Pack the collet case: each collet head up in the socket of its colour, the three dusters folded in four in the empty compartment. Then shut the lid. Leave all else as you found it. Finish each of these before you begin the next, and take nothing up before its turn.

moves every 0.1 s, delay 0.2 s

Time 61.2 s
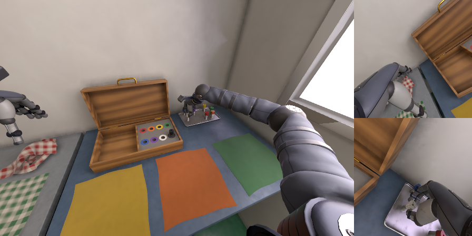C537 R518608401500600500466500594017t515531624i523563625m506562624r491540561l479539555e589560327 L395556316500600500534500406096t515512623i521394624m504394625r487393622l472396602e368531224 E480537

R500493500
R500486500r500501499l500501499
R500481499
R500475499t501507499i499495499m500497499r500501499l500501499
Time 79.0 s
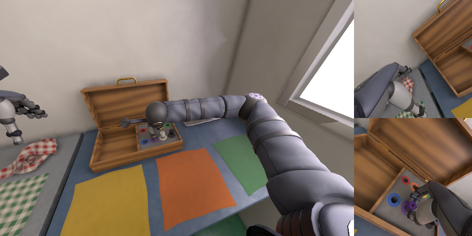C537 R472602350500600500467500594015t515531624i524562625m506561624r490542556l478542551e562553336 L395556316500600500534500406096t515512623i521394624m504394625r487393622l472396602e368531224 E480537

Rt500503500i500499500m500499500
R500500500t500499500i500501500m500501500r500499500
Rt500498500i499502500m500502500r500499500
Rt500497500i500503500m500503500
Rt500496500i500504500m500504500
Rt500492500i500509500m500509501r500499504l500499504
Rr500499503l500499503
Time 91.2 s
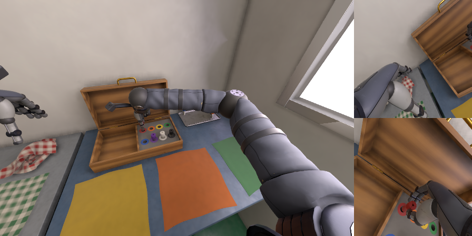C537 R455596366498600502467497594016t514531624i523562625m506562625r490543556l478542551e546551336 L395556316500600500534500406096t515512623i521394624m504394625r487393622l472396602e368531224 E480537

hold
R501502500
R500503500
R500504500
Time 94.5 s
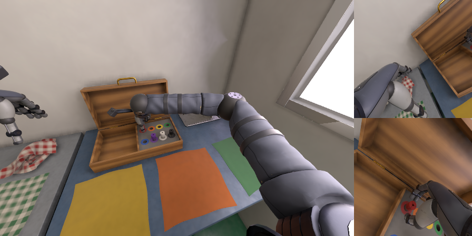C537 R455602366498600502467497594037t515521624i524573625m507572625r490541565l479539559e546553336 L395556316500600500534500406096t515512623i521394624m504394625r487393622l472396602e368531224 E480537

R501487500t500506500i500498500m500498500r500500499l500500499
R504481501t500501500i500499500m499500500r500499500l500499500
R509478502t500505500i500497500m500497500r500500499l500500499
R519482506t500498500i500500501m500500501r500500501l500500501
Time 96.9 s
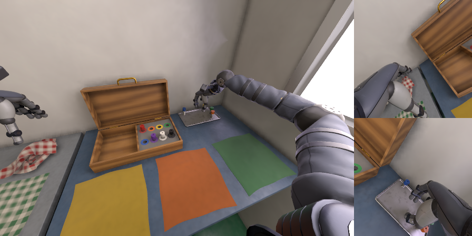C537 R538592399499600501444499583034t515523624i524572625m506571626r490541566l479539560e603555318 L395556316500600500534500406096t515512623i521394624m504394625r487393622l472396602e368531224 E480537

R537501518499492499500
R531503515500493500500e497499502
R524508512500495500500
R517513508500497499500
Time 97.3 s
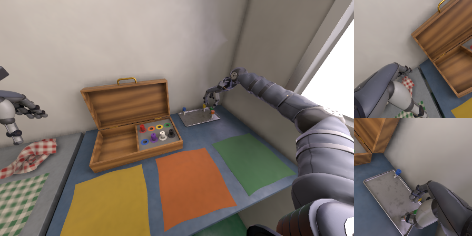C537 R552592406499600500435500576034t515523624i524572625m506571626r490541566l479539560e603556318 L394556316500600500534500406096t515512623i521394624m504394625r487393622l472396602e368531224 E480537

R509517504
R503515502
R501511500
R500505500
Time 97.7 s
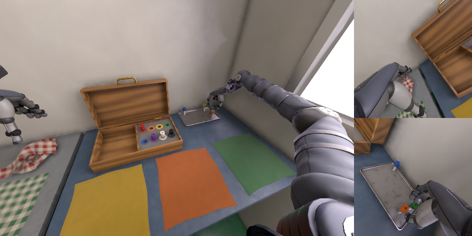C537 R558598409500600500432500574034t515523624i524572625m506571626r490541566l479539560e602557319 L395556316500600500534500406096t515512623i521394624m504394625r487393622l472396602e368531224 E480537

hold
hold
R500503500m500499499
R500506500t500504500i500498500m500497499r500500499l500500499
R500509500t500501500m500499500r500499500l501500500
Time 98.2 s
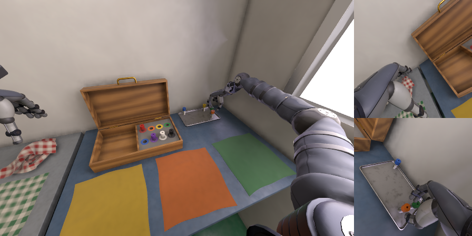C537 R558600409500600500432500574034t515523624i524572625m506571626r490541566l479539560e602558319 L395556316500600500534500406096t515512623i521394624m504394625r487393622l472396602e368531224 E480537

R500510500t500503500m500498500l500500499
R500511500t500499500m500501500r500500501l501500500
R500510500
R500508500
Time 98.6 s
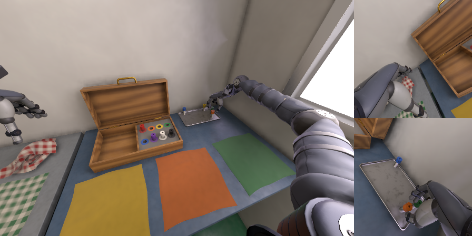C537 R558604409500600500433500574029t515525624i523570625m506569625r490540566l479539559e603559319 L395556316500600500534500406096t515512623i521394624m504394625r487393622l472396602e368531224 E480537

R500506500
hold
hold
hold
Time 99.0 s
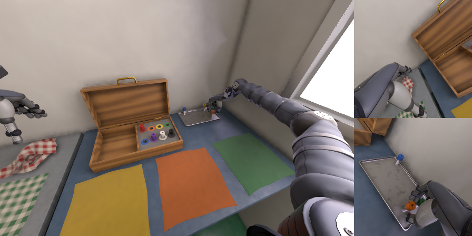C537 R558607409500600500433500574031t515524624i523570625m506570625r490540566l479539559e603560319 L395556316500600500534500406096t515512623i521394624m504394625r487393622l472396602e368531224 E480537

R500500500t500504500i500495500m500492500
Rm500491500
Ri500495500m500495500
Rt500503500i500495500m500496500
Rt500503500i500496500m500498500
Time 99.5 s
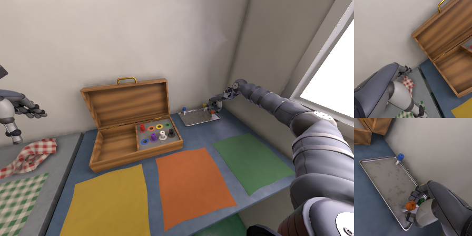C537 R558607409500600500433500574022t515527624i524565625m506563625r490540567l479539559e602560319 L395556316500600500534500406096t515512623i521394624m504394625r487393622l472396602e368531224 E480537

Rt500503500
Rt499500500i500499500
Rt500504499i500497499m500498499r500500499l500500499
Rt501509497i499495498m500496498r500500497l500500497
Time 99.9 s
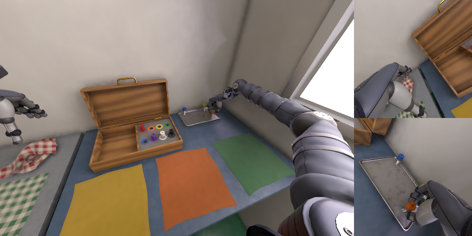C537 R558607409500600500433500574018t515529624i524562626m506562625r490540567l479539559e603560319 L395556316500600500534500406096t515512623i521394624m504394625r487393622l472396602e368531224 E480537

Rt501511497i499494498m499495498
Rr500500497
Rm500495499r500500497l500500498
Rl501500498
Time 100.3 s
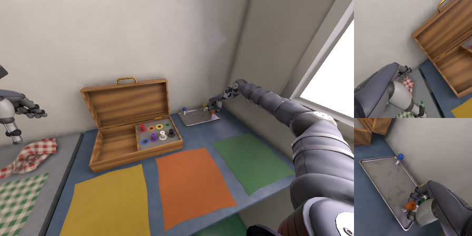C537 R558607409500600500432500574016t515530624i524562625m506561625r490540564l479539557e602560319 L395556316500600500534500406096t515512623i521394624m504394625r487393622l472396602e368531224 E480537

Rm500495498r500500497l501501498
Rr500500497l500501498
R500497500
R500492500r500501497l500500498
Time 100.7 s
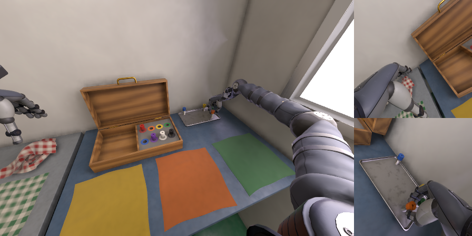C537 R558607409500600500432500574016t515530624i524561625m506560625r491540561l479540554e602560319 L395556316500600500534500406096t515512623i521394624m504394625r487393622l472396602e368531224 E480537

R500485500
R499481500l500501498
R499475500r499501499
R500470500
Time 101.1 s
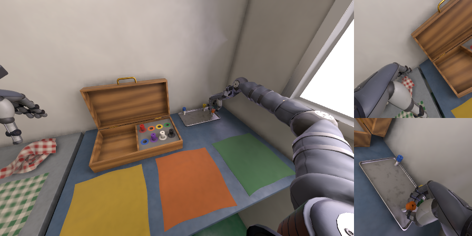C537 R558604409500600500433500574016t515530624i524561625m506560625r491541558l479540552e602559319 L395556316500600500534500406096t515512623i521394624m504394625r487393622l472396602e368531224 E480537

R496468498e498487501
R489469494r500501499e499486500
R480476489e501489498
R471488485
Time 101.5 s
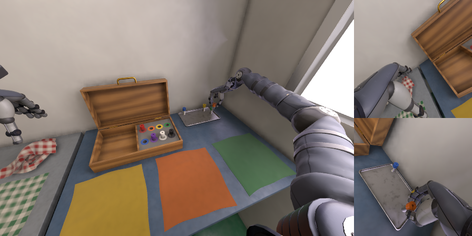C537 R557591409500600500433500574016t515530624i524561625m506560625r490542557l478541551e602554319 L395556316500600500534500406096t515512623i521394624m504394625r487393622l472396602e368531224 E480537

R466496484
R465499483
R465499483
R465499483
